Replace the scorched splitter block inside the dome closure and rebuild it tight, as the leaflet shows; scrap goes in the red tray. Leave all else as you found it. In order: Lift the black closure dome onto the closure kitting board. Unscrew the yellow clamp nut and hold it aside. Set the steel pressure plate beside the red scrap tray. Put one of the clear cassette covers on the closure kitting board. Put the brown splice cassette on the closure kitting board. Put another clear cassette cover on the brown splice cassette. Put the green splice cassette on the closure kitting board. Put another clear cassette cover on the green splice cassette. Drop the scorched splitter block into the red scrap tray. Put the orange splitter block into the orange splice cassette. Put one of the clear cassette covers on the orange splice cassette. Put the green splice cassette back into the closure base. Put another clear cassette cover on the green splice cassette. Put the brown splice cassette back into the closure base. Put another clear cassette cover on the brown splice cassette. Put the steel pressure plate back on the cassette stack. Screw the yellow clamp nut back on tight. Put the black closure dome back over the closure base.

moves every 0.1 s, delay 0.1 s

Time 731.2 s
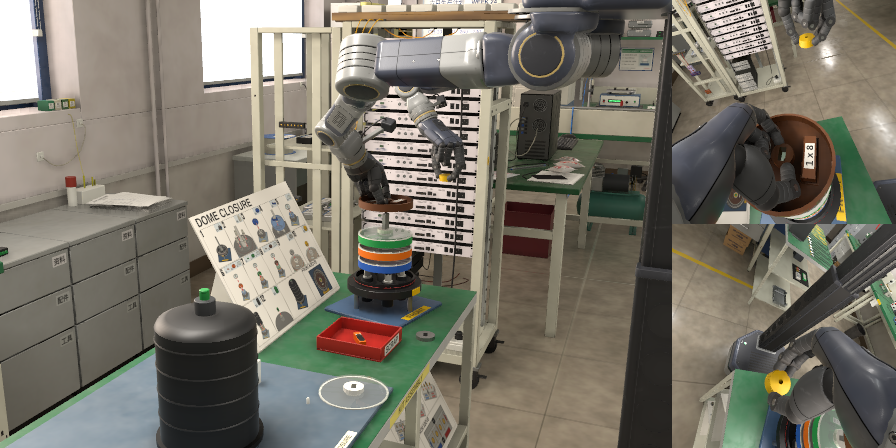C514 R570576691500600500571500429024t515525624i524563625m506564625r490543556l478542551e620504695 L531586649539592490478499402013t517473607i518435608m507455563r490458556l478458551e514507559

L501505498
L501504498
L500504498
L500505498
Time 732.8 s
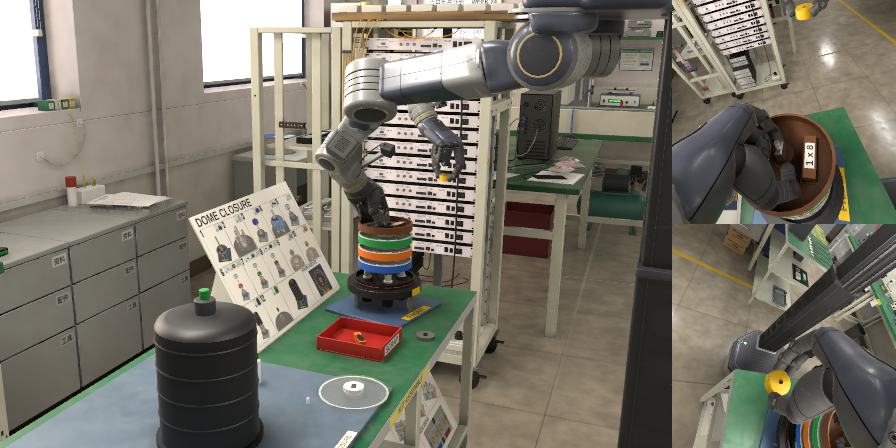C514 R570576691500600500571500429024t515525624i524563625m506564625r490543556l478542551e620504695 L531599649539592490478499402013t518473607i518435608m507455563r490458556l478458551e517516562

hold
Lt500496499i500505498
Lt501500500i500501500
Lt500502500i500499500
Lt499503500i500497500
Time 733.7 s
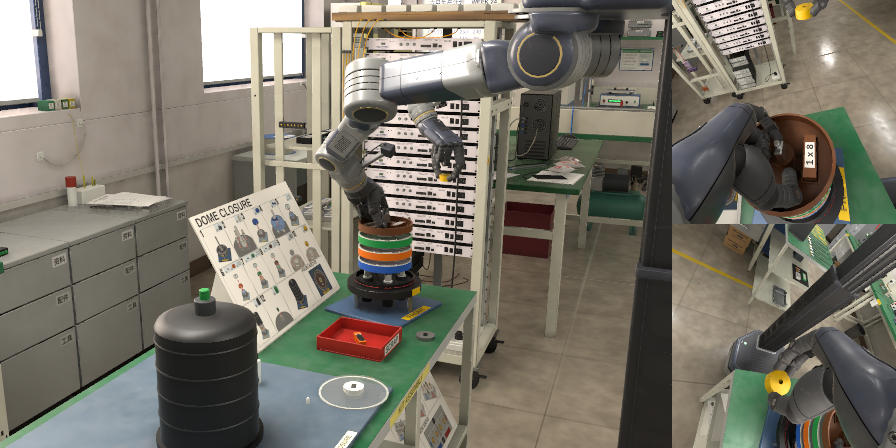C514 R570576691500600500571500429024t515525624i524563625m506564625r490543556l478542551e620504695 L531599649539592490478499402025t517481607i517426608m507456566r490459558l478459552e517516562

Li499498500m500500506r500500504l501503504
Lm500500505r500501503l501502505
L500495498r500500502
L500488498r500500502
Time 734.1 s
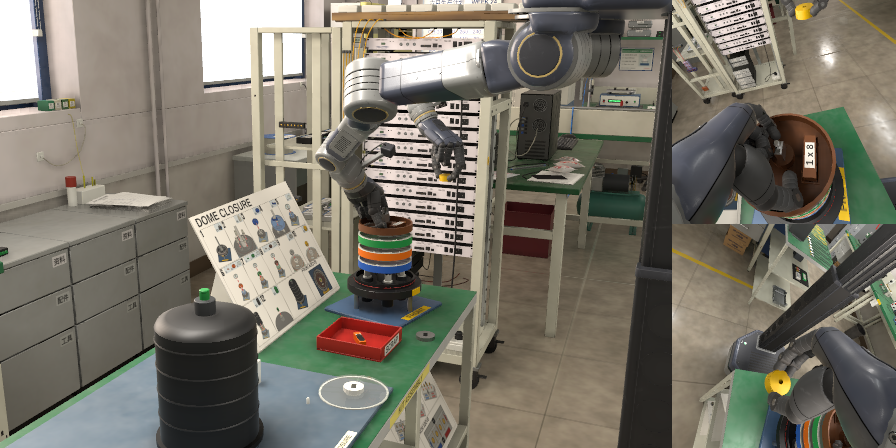C514 R570576691500600500571500429024t515525624i524563625m506564625r490543556l478542551e620504695 L531598649539592490478499402027t517482607i516424608m507457573r490460563l478461558e516516562

L501480499r500500502l500500501
L501474499r500500502
L499473490500498500500
L496476476500496500500
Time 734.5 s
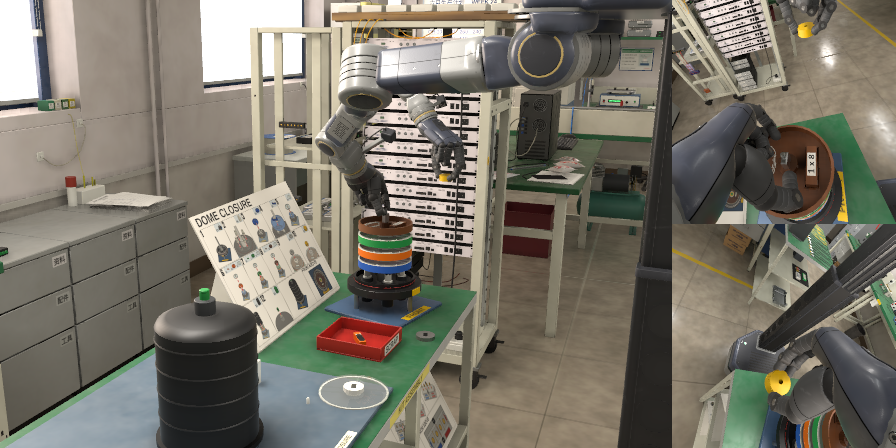C514 R570576691500600500571500429024t515525624i524563625m506564625r490543556l478542551e620504695 L531588648539592491479499402027t517482607i516424608m507457574r490460565l478461559e513508558

L493484462500495500500
L492494453500494500500r500500501
L492504449500494500500
L492512450500494500500
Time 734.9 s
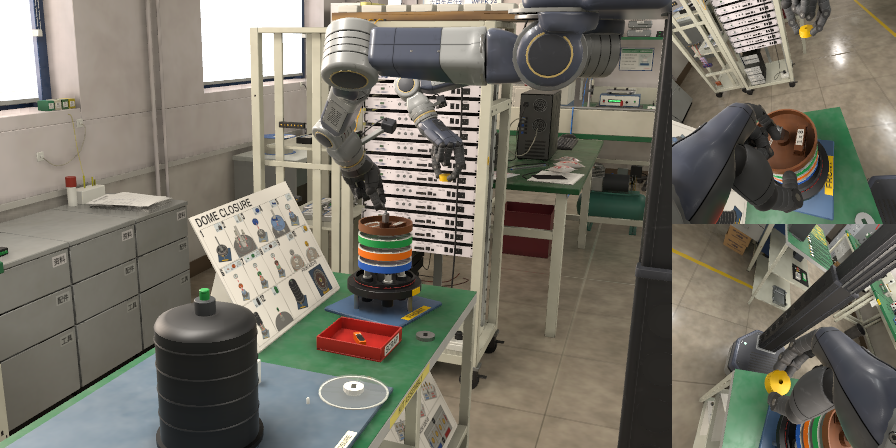C514 R570576691500600500571500429024t515525624i524563625m506564625r490543556l478542551e620504695 L527585629539592494488499401027t517482607i516424608m507457574r490460566l478461559e507500539

L492518452500495500500
L493521454500495500500
L493523455500495500500
L492525455500495500500
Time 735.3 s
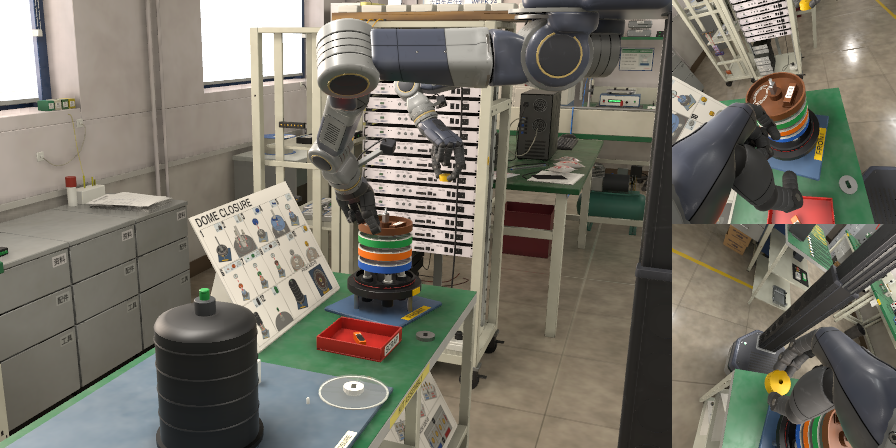C514 R570576691500600500571500429024t515525624i524563625m506564625r490543556l478542551e620504695 L523594609539592498497499400027t517482607i516424608m507457574r490460566l478461559e506504520

L492525455500495500500
L493525454500494500500
L493525455500494501500
L493525455500495501500
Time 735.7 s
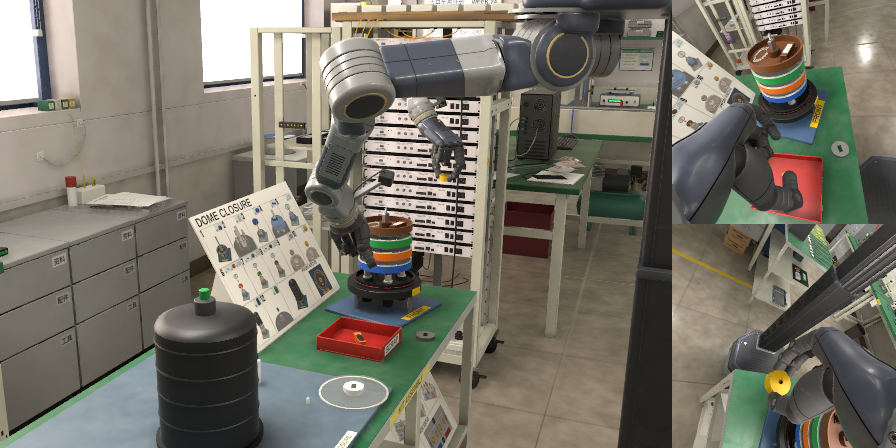C514 R570576691500600500571500429024t515525624i524563625m506564625r490543556l478542551e620504695 L519606589538592502506500400027t517482607i516424608m507457574r490460566l478461559e510511503

L492525455500495500500e518521466
L492525456500495500500e521521467
L493525456499495500500e522519470
L492525455499494501500e523518473
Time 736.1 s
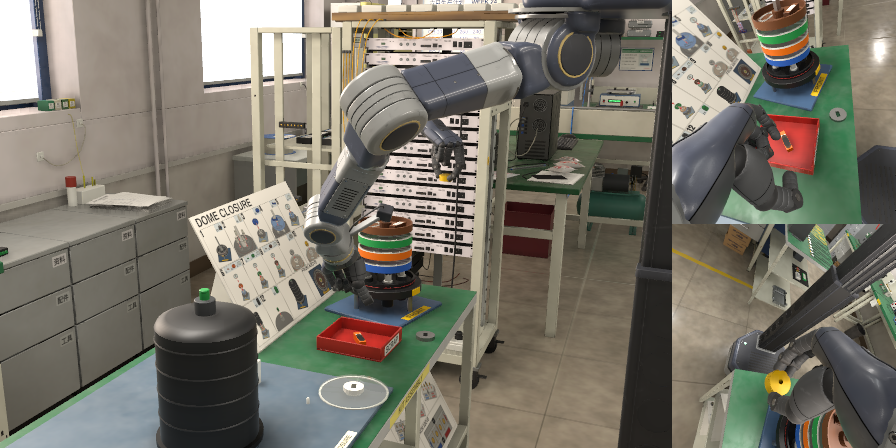C514 R570576691500600500571500429024t515525624i524563625m506564625r490543556l478542551e620504695 L515617570538592505514500401027t517482607i516424608m507457574r490460566l478461559e519520487

L492524455500494501500
L493524456500495500500
L493525457500495500500
L493524460500495501500
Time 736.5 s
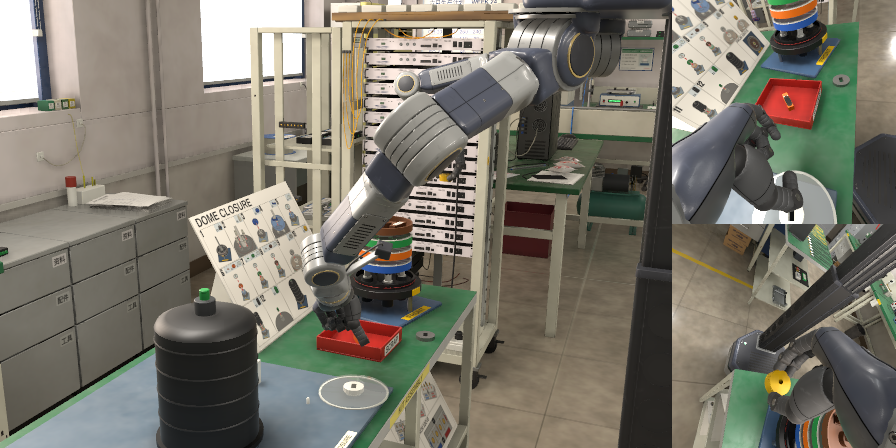C514 R570576691500600500571500429024t515525624i524563625m506564625r490543556l478542551e620504695 L511628551537593509523500403027t517482607i516424608m507457574r490460566l478461559e530528478

L495523468500495501500
L497523481499496500500
L499517492499498500500
L500507498
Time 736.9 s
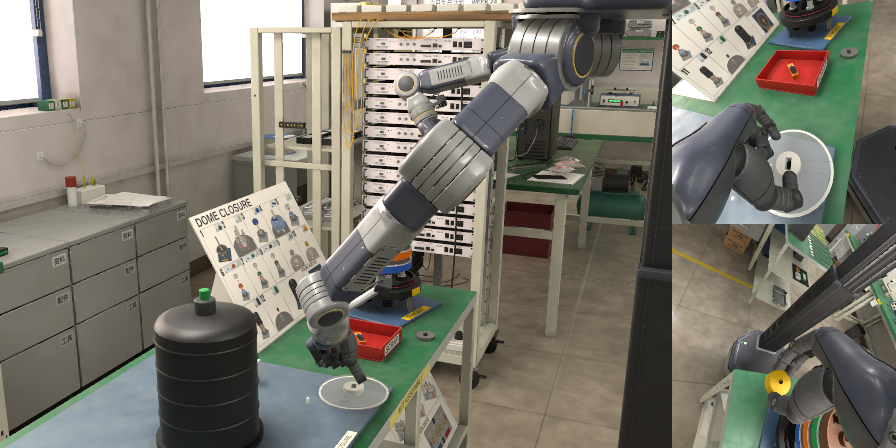C514 R570576691500600500571500429024t515525624i524563625m506564625r490543556l478542551e619504695 L510638541536593511528500404027t517482607i516424608m507457574r490460566l478461559e536535477

hold
hold
hold
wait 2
L501500501
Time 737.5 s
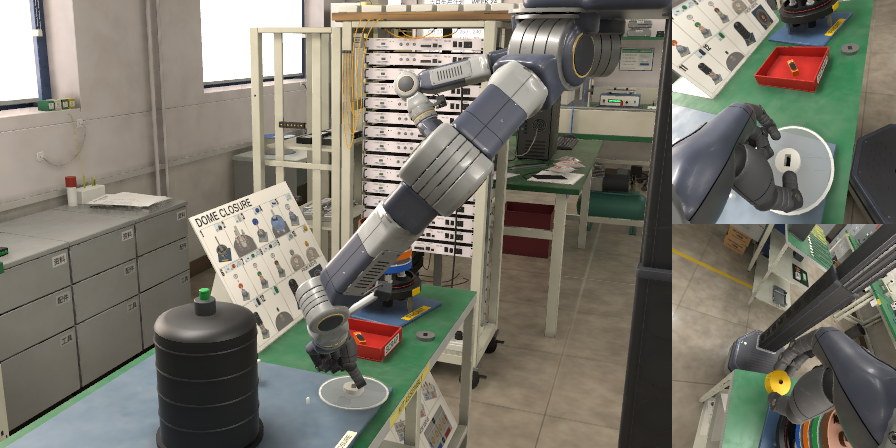C514 R570576691500600500571500429024t515525624i524563625m506564625r490543556l478542551e619504695 L509638541536593510528500404027t517482607i516424608m507457574r490460566l478461559e536535477

hold
hold
L500499500
hold
L501501500
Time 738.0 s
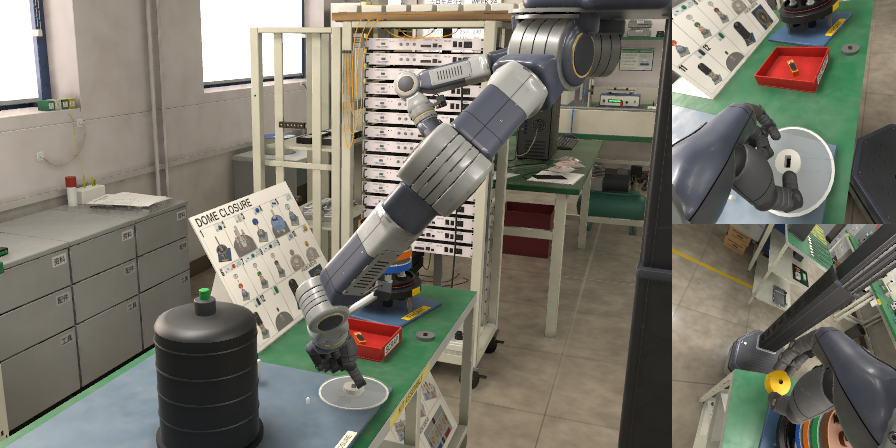C514 R570576691500600500571500429024t515525624i524563625m506564625r490543556l478542551e619504695 L509638542536593510528500404027t517482607i516424608m507457574r490460566l478461559e535535477

L502508500
L502515500500501500500
L501515500
L500512500
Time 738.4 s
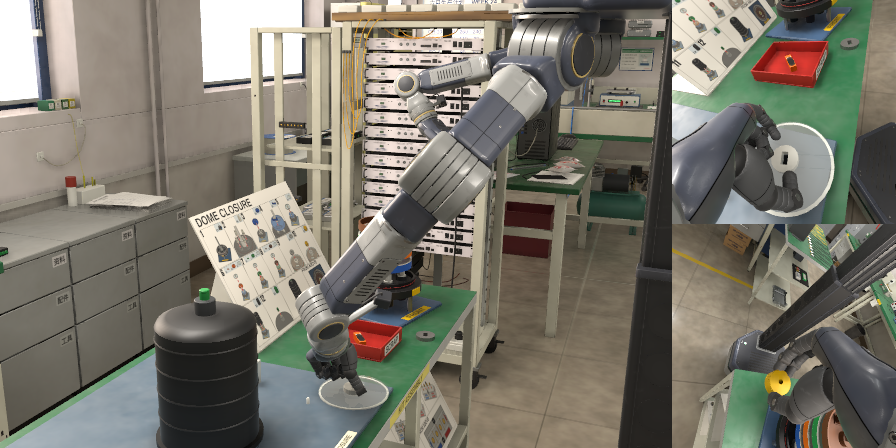C514 R570576691500600500571500429024t515525624i524563625m506564625r490543556l478542551e619504695 L510644542536593510527500404027t517482607i516424608m507457574r490460566l478461559e536539480

L501506499
hold
L501500499
Lt499500500
Lt500496500i501504500
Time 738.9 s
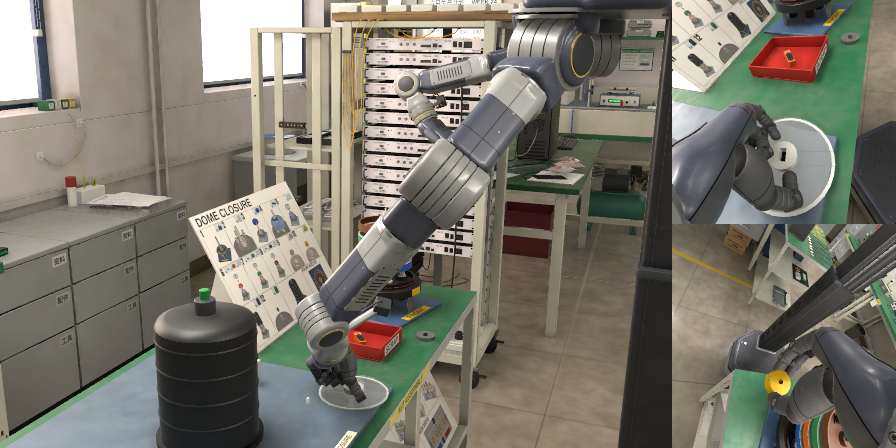C514 R570576691500600500571500429024t515525624i524563625m506564625r490543556l478542551e619504695 L510645542536593510527500404027t517482607i516424608m507457574r490460566l478461559e536541481

Lt500495500i500505500
Li500505500
Li500505500
Lt500503500i501505500
Lt499501499i500501499
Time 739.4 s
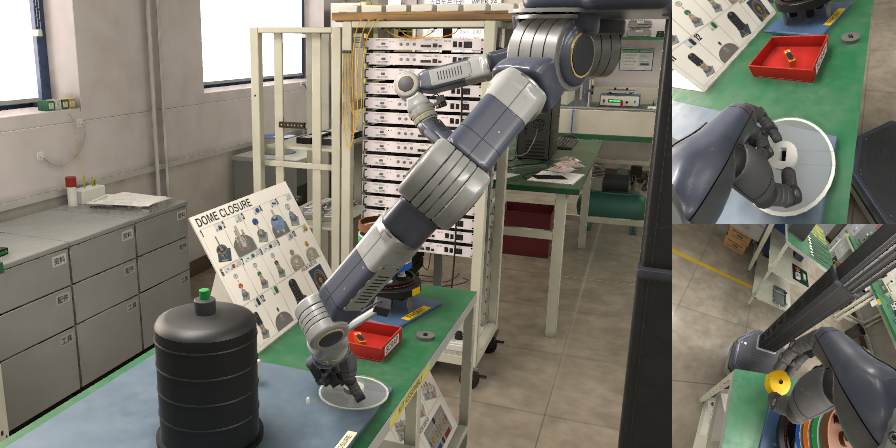C514 R570576691500600500571500429024t515525624i524563625m506564625r490543556l478542551e619504695 L510645542536593510527500404020t517478607i517430608m507457574r490460566l478461559e536540481

Lt500498499i501503499m500500498r500499498l501500499
Lt500493498i501504498m500500497r500500497l501499497
L501499499m500500497r500500497
L501494500t500495499i500505499m500500497r500500497l501500497
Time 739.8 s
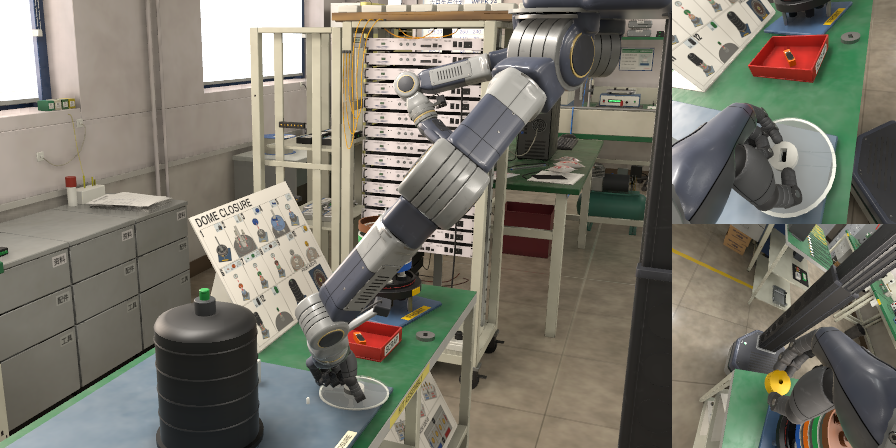C514 R570576691500600500571500429024t515525624i524563625m506564625r490543556l478542551e619504695 L510645542536593510527500404019t517477606i517431607m507457572r490460564l479460557e536541481

L501487501t500498500i500504500m500500497r500500497l500500498
L502480508500502500500i500504499m500500497r500500497l500500498
L504475518501504500500m500500497l500499498
L507472530501505500500m500499498r500499498
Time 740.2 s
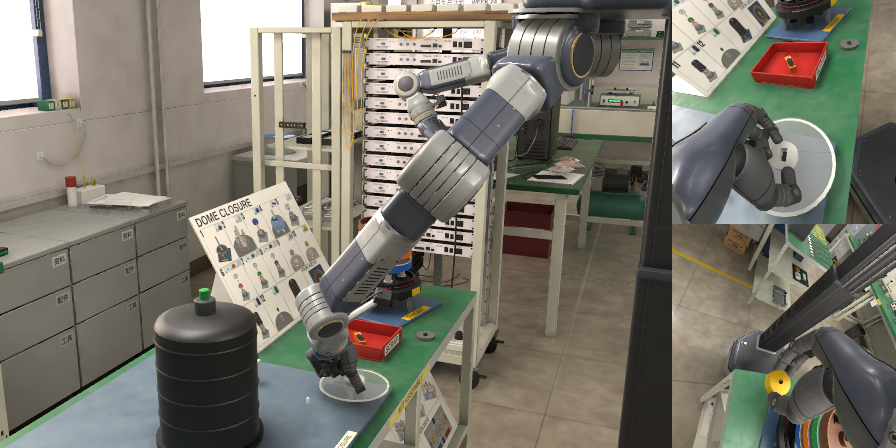C514 R570576691500600500571500429024t515525624i524563625m506564625r490543556l478542551e619504695 L510639544536593509525500403019t517477607i517431608m507457568r490460560l479460554e533534479

L508471538500505500500
L509470543500506500500
L509470544500506500500
L509470543500506500500
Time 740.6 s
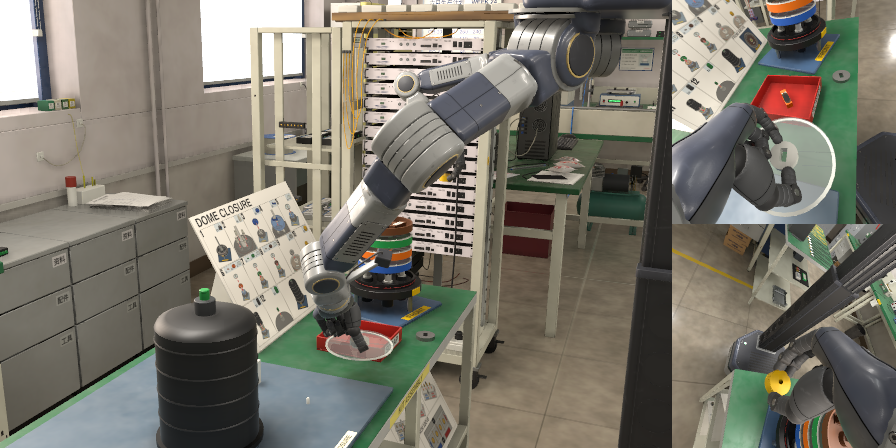C514 R570576691500600500571500429024t515525624i524563625m506564625r490543556l478542551e619504695 L513626561537593506517500401019t517477607i517431608m507456566r490459559l479459553e522525485

L509470543500505500500e478482525
L509470543501505500500e480481526
L509469543501506500500e480480530
L509470543500506500500
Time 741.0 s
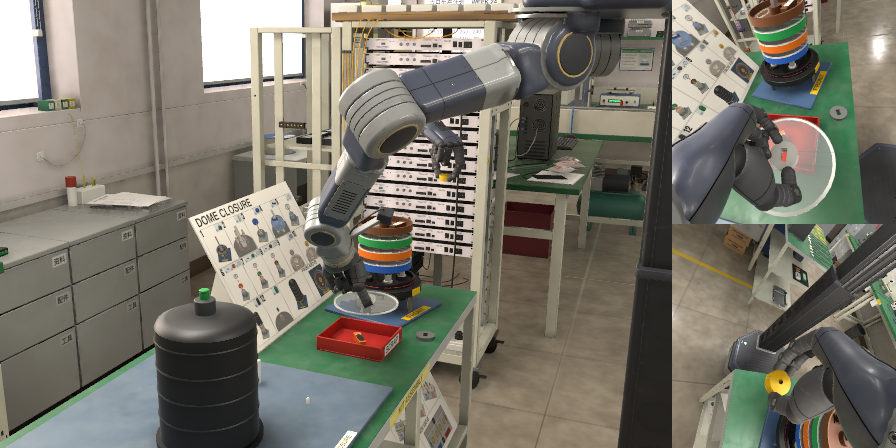C514 R570576691500600500571500429024t515525624i524563625m506564625r490543556l478542551e620504695 L517613581537593503508500400019t517477607i517431608m507456566r490459559l479459553e513515498

L509470544500505500500
L509470543501505500500
L509469543501506500500
L509470542500506500500
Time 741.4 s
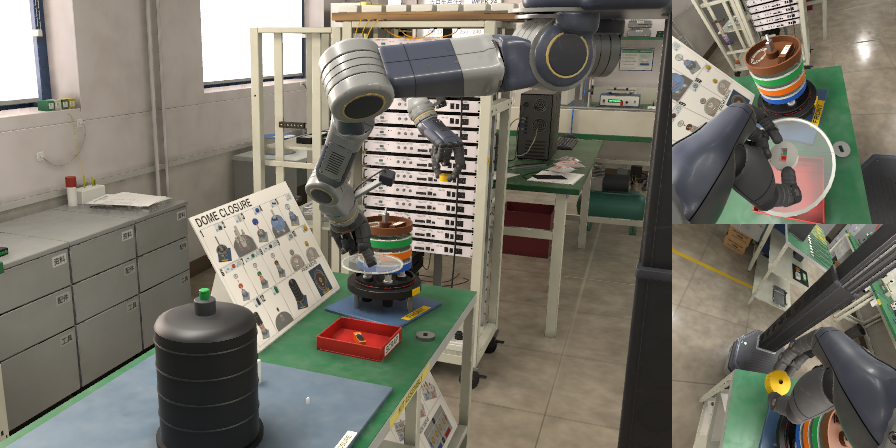C514 R570576691500600500571500429024t515525624i524563625m506564625r490543556l478542551e620504695 L521600600538593500500500400019t517477607i517431608m507456566r490459559l479459553e507506514

L509470543500505500500
L509472544501505500500
L509474544501505500500
L509479545501505500500
